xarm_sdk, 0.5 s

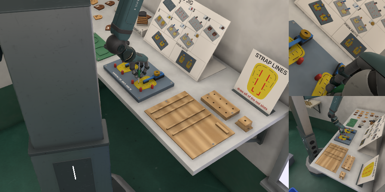R 215 -304 893, 0 0 -100, 42 -91 0, 2, tips 15 38 124, 24 52 125, 6 57 125. Base. Camera -922 -91 1823, 72 -15 -67, -19 -98 2
arm.set_servo_cartesian([214.9, -303.8, 892.8, -179.8, 0.1, 24.6])
arm.set_gripper_position(16)
arm.move_thumb(14.9, 37.9, 124.2)
arm.move_index(24.4, 52.2, 125.4)
arm.move_middle(6.1, 57.0, 124.8)
base.move(0.0, 0.0, 0.0)

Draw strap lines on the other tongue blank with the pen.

arm.set_servo_cartesian([210.0, -292.5, 891.3, -179.8, -0.1, 24.7])
arm.set_gripper_position(0)
arm.move_thumb(15.9, 48.6, 120.3)
arm.move_index(23.4, 49.1, 124.4)
arm.move_middle(5.9, 51.4, 122.1)
